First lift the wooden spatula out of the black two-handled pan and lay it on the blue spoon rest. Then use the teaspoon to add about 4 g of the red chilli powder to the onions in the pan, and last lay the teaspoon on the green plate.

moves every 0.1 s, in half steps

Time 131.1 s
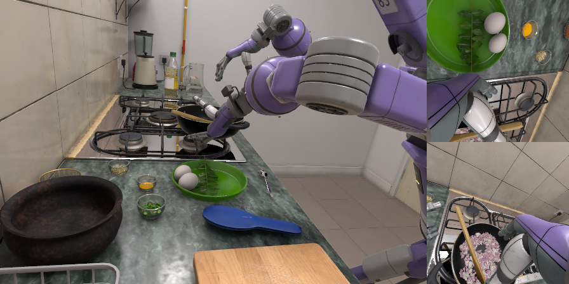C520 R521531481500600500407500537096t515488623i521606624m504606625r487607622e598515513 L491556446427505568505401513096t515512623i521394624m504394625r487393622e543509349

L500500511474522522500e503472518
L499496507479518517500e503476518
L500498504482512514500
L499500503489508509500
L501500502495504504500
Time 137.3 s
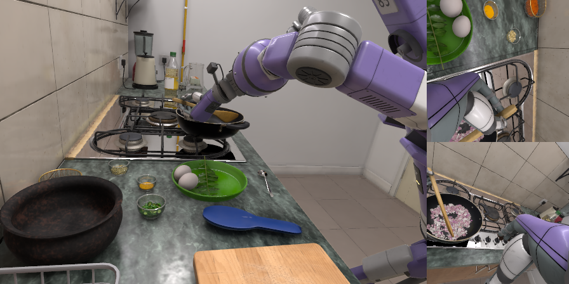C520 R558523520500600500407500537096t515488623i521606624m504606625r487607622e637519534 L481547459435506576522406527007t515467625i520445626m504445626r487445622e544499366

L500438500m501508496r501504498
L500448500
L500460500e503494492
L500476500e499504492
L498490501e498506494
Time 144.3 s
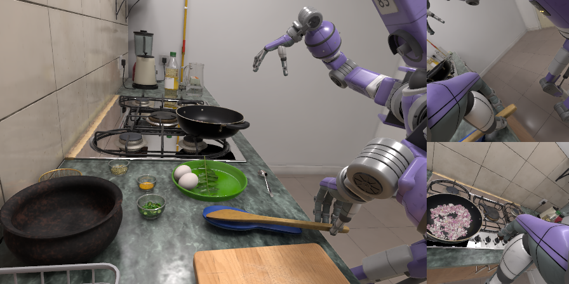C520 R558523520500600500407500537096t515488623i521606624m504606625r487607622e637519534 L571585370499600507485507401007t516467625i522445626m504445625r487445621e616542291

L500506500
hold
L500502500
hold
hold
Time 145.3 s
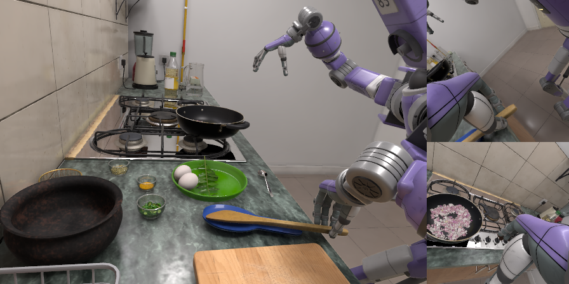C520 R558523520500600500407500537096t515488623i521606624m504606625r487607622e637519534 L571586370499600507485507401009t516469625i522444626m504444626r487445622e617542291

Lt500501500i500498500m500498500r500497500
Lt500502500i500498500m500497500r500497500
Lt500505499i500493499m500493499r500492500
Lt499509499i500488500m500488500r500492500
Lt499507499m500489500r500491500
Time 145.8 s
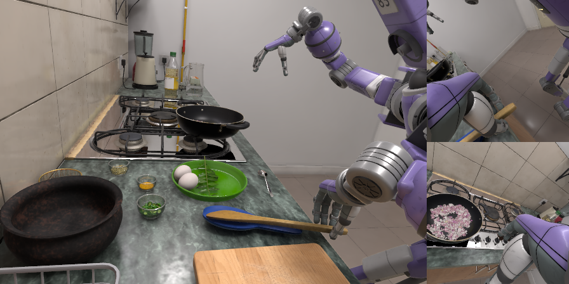C520 R558523520500600500407500537096t515488623i521606624m504606625r487607622e637519534 L571586370498600507485507401022t516474625i522437625m504437625r487437621e617542291

Lt499504500r500492500
hold
Lt500499500i499499500
L500498500
L500494500
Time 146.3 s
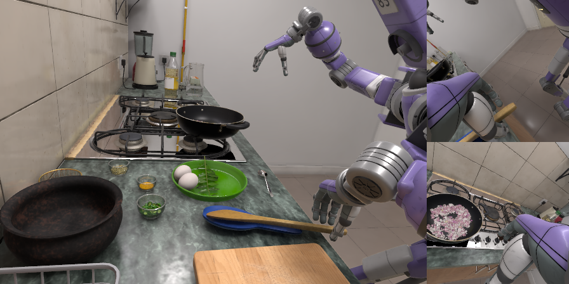C520 R558523520500600500407500537096t515488623i521606624m504606625r487607622e637519534 L571586370498600507485507401032t515477624i521430626m504430625r487429622e617542291

L500488500
L497476499
L497464499
L497458499500502500500e488504503
L497458499
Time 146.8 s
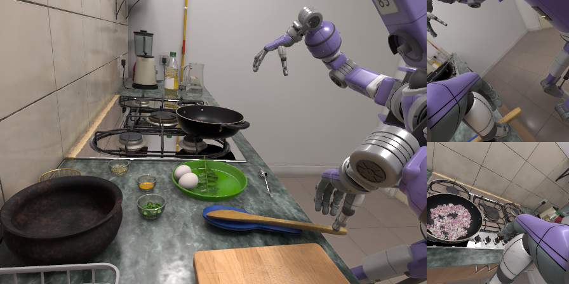C520 R558523520500600500407500537096t515488623i521606624m504606625r487607622e637519534 L570579369498600507485507401032t515477624i521430626m504430625r487429622e615542291

L497468499
L500478500
L500488500
hold
hold
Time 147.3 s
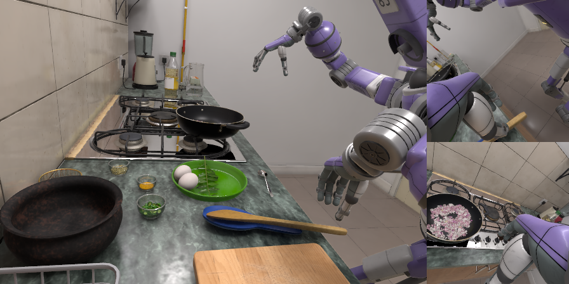C520 R558523520500600500407500537096t515488623i521606624m504606625r487607622e637519534 L570574369498600508485507401032t515477624i521430626m504430625r487429622e614541291

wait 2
L493498503500496500500t500497500i500505500m500503500r500503500
L479496507502490499500i500503500m500501500r500505500
L454490509504482500500t501490498i500507498m500503499
L431486512506476500500t500497500i500502500m500503500e458488503
L410484514506470500500t500494499i500505499m500503500e447484503
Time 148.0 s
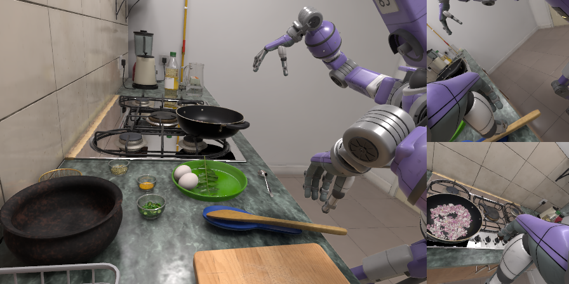C520 R558523520500600500407500537096t515488623i521606624m504606625r487607622e637519534 L561572371498599510496510401020t516470623i521436625m504433625r487434621e609539291

L396484516507466501500t499502501i500499500m500501500e443480504
L392486517509464501500i500499500m500501500
L392486517510464502500
L392488517510464502500t500501500
L390490516509462505500
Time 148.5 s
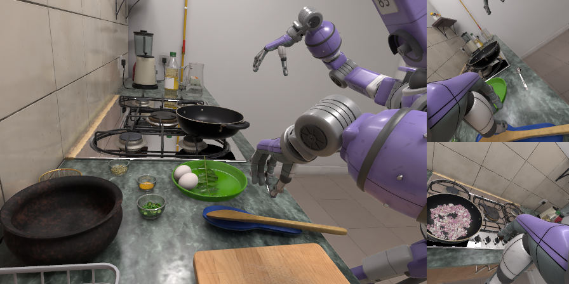C520 R558523520500600500407500537096t515488623i521606624m504606625r487607622e637519534 L536568375495599516524516404022t515471624i521435625m504435625r487434621e593532294

L391492515509462505500
L390492516509462505500
L392494517509464505500
L392496517507464506500
L392498517507464506500e443476535
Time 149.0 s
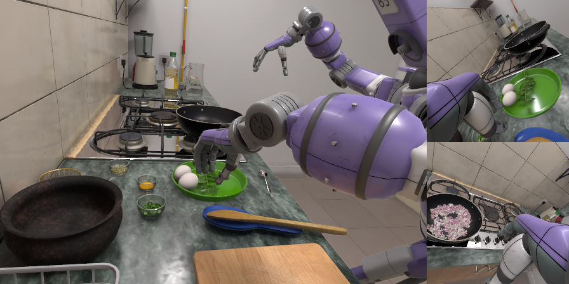C520 R558523520500600500407500537096t515488623i521606624m504606625r487607622e637519534 L504566381485597520556525421022t515471624i521435625m504435625r487434621e577525301

L392498517508464508500
L394500516506464508500
L392504517506462508500
L389504519506462508500
L390506518506462508500
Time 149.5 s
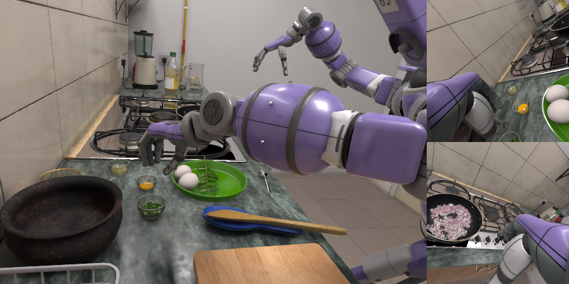C520 R558523520500600500407500537096t515488623i521606624m504606625r487607622e637519534 L475566385473595518577532445022t515471624i521435625m504435625r487434621e561521313

L392510517504462509500
L390514518504462509500e439488582
L394522516504464509500e444498589
L398524515502464510500e446520594
L408536513502466510500e455538593
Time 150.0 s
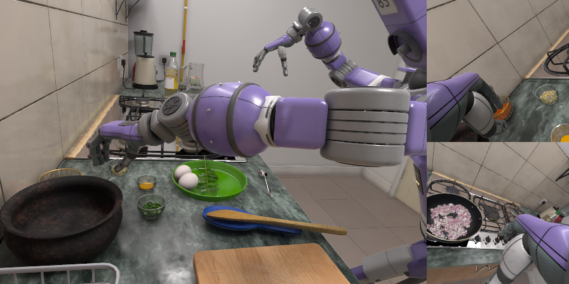C520 R558523520500600500407500537096t515488623i521606624m504606625r487607622e637519534 L447571390463592511588539474022t515471624i521435625m504435625r487434621e546522335

L422532511502470510500
L447530507500478506500
L467522503500486504500
L485512500499492503500
hold
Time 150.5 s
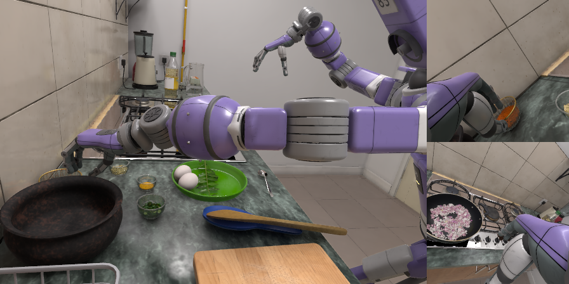C520 R558523520500600500407500537096t515488623i521606624m504606625r487607622e637519534 L434577392457590505589543489022t515471624i521435625m504435625r487434621e541529351

hold
hold
L496506500
L494512500
L490520502
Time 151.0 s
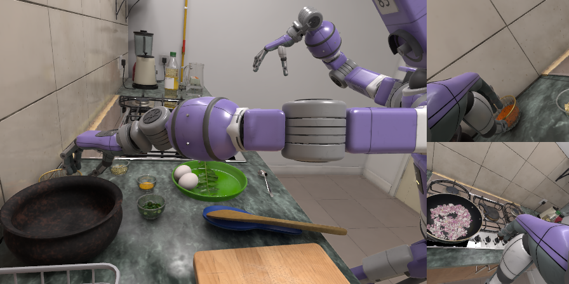C520 R558523520500600500407500537096t515488623i521606624m504606625r487607622e637519534 L433578392457590505589544490022t515471624i521435625m504435625r487434621e540530352

L487526501t500498500i500503500m500503500r500503500
L487526501t500496500i500505500m500505500r500505500
L487522501t500496500m500505500r500505500
L492516501t500496500i500505500m500505500r500505500
Lt500496500i500505500m500505500r500505500
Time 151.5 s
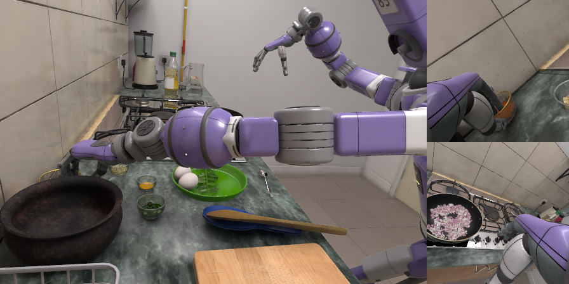C520 R558523520500600500407500537096t515488623i521606624m504606625r487607622e637519534 L430584392457590505589544490012t515467624i521440625m504440625r487439622e540534358

L498502501t500496500i500505500m500505500r500499500
Lt500496500i500505500m500505500r500498500
Lt500496500i500505500m500505500
Lt500498500m500505500
Lt500497498i500503498m500500499r500501500
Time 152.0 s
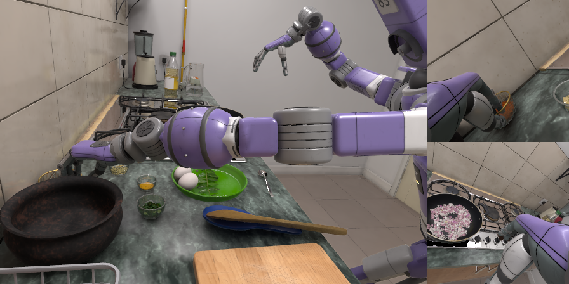C520 R558523520500600500407500537096t515488623i521606624m504606625r487607622e637519534 L430584392457590505589544490003t515464625i521445626m504447626r487439622e540534359

Lt501492497i500505497m500500498
Lt501489496i500505497m500500498r500502499
Lm500501499
L502500499t501492498
L506500500t501495499i499504499m500501500r500501500
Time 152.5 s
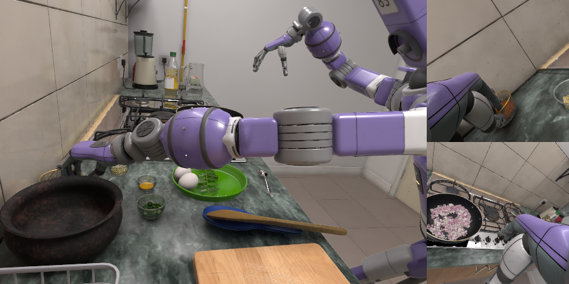C520 R558523520500600500407500537096t515488623i521606624m504606625r487607622e637519534 L430584392457590505589544489001t515462624i521446625m504447624r487440621e540534358

L512500502
L523500503t500495498
L532500504t500494498i500506498
L536500504e508488458
L535500507
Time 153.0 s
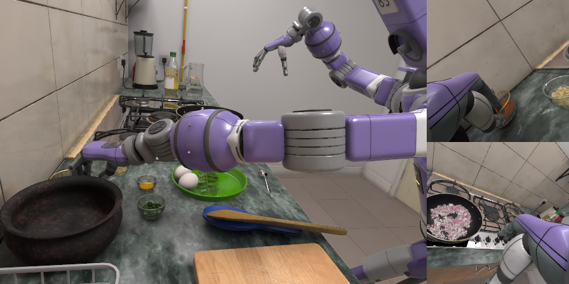C520 R558523520500600500407500537096t515488623i521606624m504606625r487607622e637519534 L436584393456590505589544490001t515462624i521446625m504447625r487440622e541533350

L526500506
L517500504
L509500501
hold
hold
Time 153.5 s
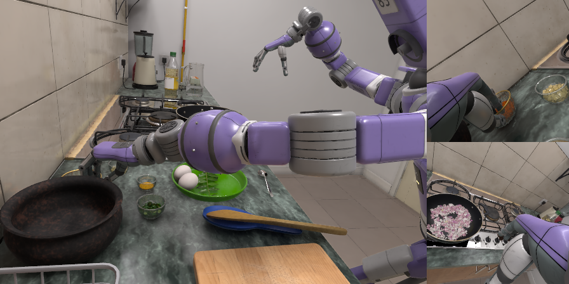C520 R558523520500600500407500537096t515488623i521606624m504606625r487607622e637519534 L440584393456590505589544490001t515462624i521446625m504447625r487440622e542532346

hold
Lt500497499i500502499
Lt501500500i500499500m500501500r500501500
Lt500501500m500499500r500499500
Lt500502500i500498500m500498500r500498500
Lt500502500i500498500m500497500r500497500
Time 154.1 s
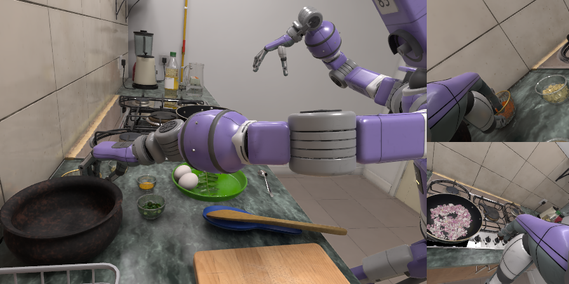C520 R558523520500600500407500537096t515488623i521606624m504606625r487607622e637519534 L440584394457590505589544490004t515464624i521444625m504446625r487439622e542532346

Lt500503500i500497500m500496500r500496500
Lt500507500i500492500m500491500r500494500
Lt500505500i500493500r500497500
Lm500494501r500499500
Lr500502500
hold
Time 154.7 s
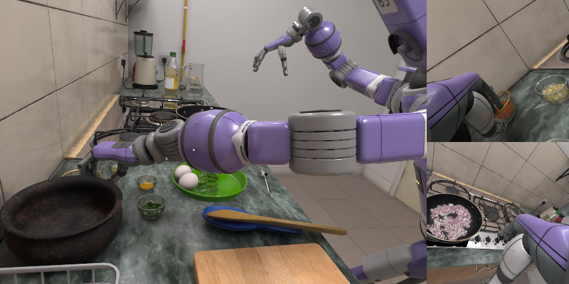C520 R558523520500600500407500537096t515488623i521606624m504606625r487607622e637519534 L440584394457590505589544490019t515470624i521436625m504437625r487434622e542532346

Lm500499500
L502496499
L504490498
L508480499
L514470498
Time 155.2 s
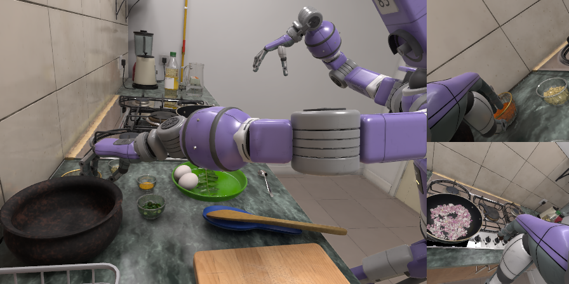C520 R558523520500600500407500537096t515488623i521606624m504606625r487607622e637519534 L442581393457590505589544490020t515470624i521436625m504435625r487436622e543531344

L516466497
L514472498
L508484499
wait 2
L500500500
hold
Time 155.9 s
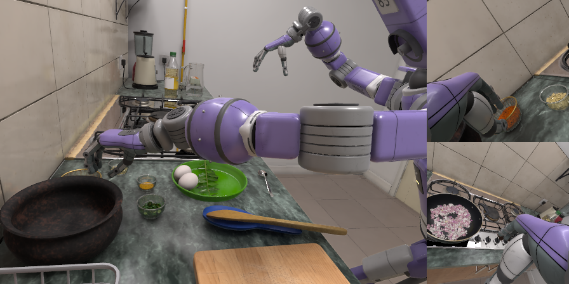C520 R558523520500600500407500537096t515488623i521606624m504606625r487607622e637519534 L444576393457590505589544490020t515470624i521436625m504435625r487436622e544528340

Lt500502501i500498501m500501500
Lt499510502i499488502m500508494r501504497
Lt499524502i497474502m501519477r502518484
Lt500532500i495468499m502520461r503525465
Lt501531497i495471496m502512458r502520455
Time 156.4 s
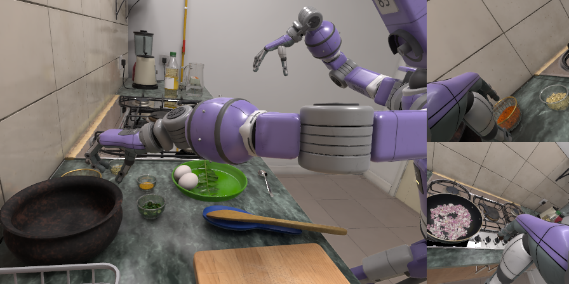C520 R558523520500600500407500537096t515488623i521606624m504606625r487607622e637519534 L444576393457590505589544490043t514491626i518412628m505454603r489453605e544528340

Lt501521497m501504475r501506465
Lr500498481
Lm500499496r500499491
Lr500500495
L503498501500502500500t500495501i500510501m500499497
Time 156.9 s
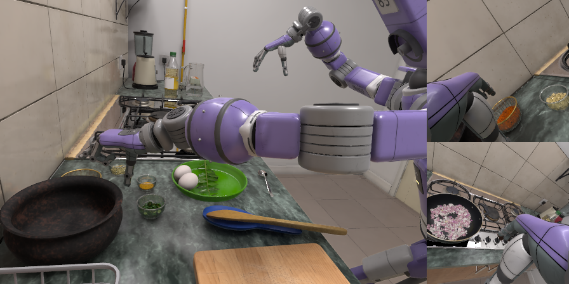C520 R558523520500600500407500537096t515488623i521606624m504606625r487607622e637519534 L444576393457590505589544489071t515512623i515395624m506456575r490460566e544528340

L507498501500506500500t500490501i500515501r500500499
L514494503499514498500t500486501i500515497
L523492503498520496500t500487497i500513489
L531488506498528496500t500488491i501513483e516478467
L539486505498534496500t500487483i501511486e518470464
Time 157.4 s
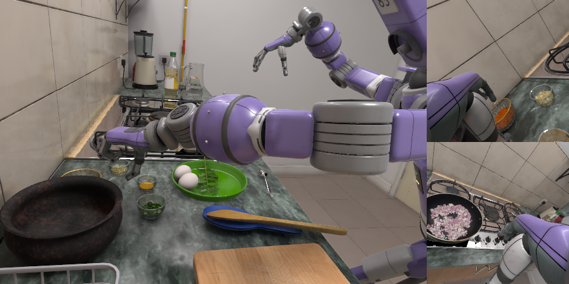C520 R558523520500600500407500537096t515488623i521606624m504606625r487607622e637519534 L450574394460591511587542473038t516492619i516421612m506457574r490460566e546525335

L542488506498538494500t500490486i501510493
L542490508497538493500t501489490i501510498
L542490508497538493500t501489496i501511500
L544490507498538494500t501490498i500505500e515484479
L544492507496538495500t501493500i500501500e515508474
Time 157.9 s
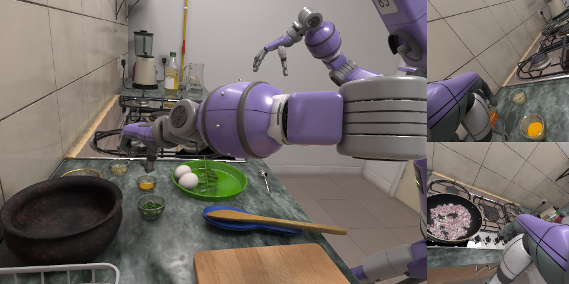C520 R558523521500600500407500537096t515488623i521606624m504606625r487607622e637519534 L461572396469593520576537447016t517476606i517434608m506457574r490460566e550518328

L547494508496540495500t500501500i501502499m500500499r500500499e511522476
L546494511496540495500t499505500i500502500m500499500r500500501
L546494511496540495500t500500499m500500501r500500501
L545494509495538498500t501497500m500500501r500500501
L546496507495540498500t501496500
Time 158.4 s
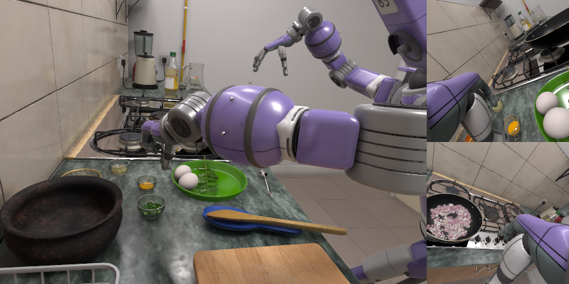C520 R558523520500600500407500537096t515488623i521606624m504606625r487607622e637519534 L474570399481595525551532420014t517474606i517435608m506457574r490460567e553523323

L547496508495540498500t500496500
L545496509495538498500t500499499i501503499m500500499r500500499
L543496510495538498500t500499500i500501500m500499500
L543496510493538499500i500502499m500500499
L545498509493540499500t500497500i500503499m500500498r500500498
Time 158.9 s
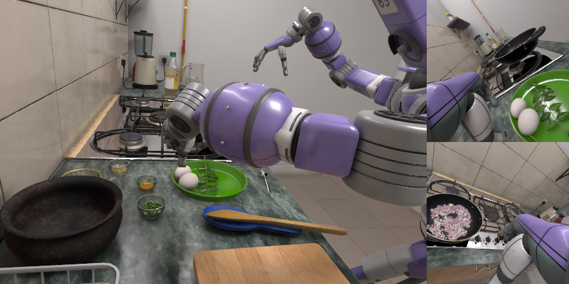C520 R558523520500600500407500537096t515488623i521606624m504606625r487607622e637519534 L487569402491596525520526406011t517472606i518436607m506456574r490460566e553526323

L545498509493538499500t500498500i500499500m500500501r500500501e495492509
L547498508493538499500t500499500m500500501r500500501
L545496509494538500500r500500501
L545500509496538500500
L545498509496538500500
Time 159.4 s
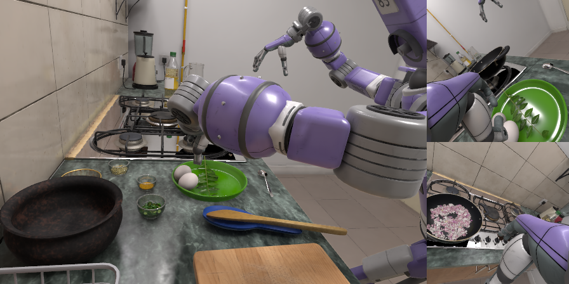C520 R558523520500600500407500537096t515488623i521606624m504606625r487607622e637519534 L499568404499598522486521403010t517471606i518435608m506456574r490460566e551525325

L547498508494538500500
L546498511494538500500
L546500511494540502500
L545500509494538502500e493490514
L545498509494538502500
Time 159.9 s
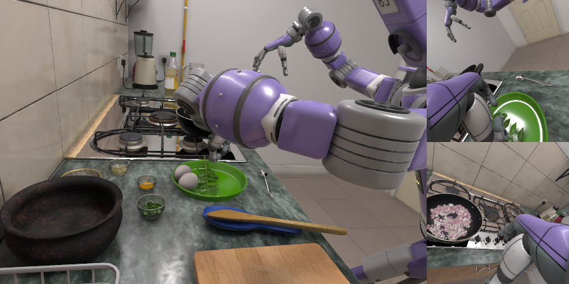C520 R558523520500600500407500537096t515488623i521606624m504606625r487607622e637519534 L511568406503599516453516413010t517471606i518435608m506456574r490460566e549525329

L547498508494538502500
L547500508495538504500
L545500509495538504500
L547500508495538504500
L548500510497538503500
